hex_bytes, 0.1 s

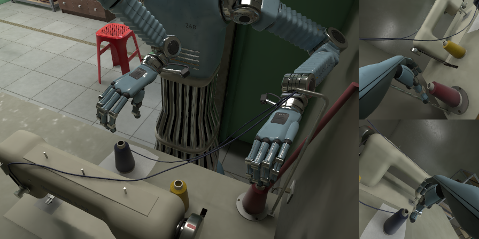R -151 504 543, -17 97 -16, -59 -24 -77, 83, tips 16 40 127, 25 139 127, 6 139 127, -11 140 123, -28 143 106. L 219 541 398, 10 91 -40, 67 24 71, 84, tips 16 -39 127, 25 -139 128, 6 -140 127, -11 -140 123, -27 -143 106. Camera 701, 0 68 73, 100 -1 0

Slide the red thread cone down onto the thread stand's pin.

8018008008008008003AF8008008008008008008008008008008008008008008007F0818777800800800371800800800800800800800800800800800800800800800
